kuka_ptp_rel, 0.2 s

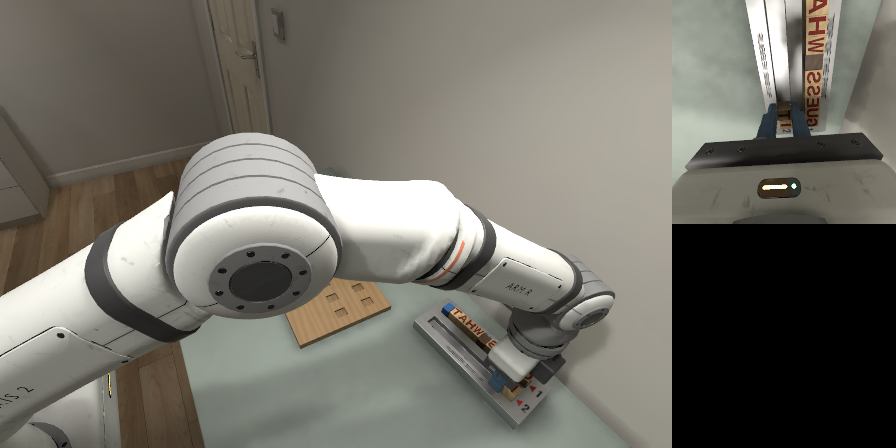R joints 16 56 66 0 57 68, 720 -194 885, 1 0 -100, 100 9 1, 19. Torso joints 511. Base. Camera 360 -267 1417, 39 65 -65, 87 -50 1

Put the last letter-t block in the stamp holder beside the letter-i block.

PTP_REL {A1 0.02, A2 0.27, A3 -0.32, A4 0.00, A5 0.07, A6 -0.02}
GRIP(9.0)
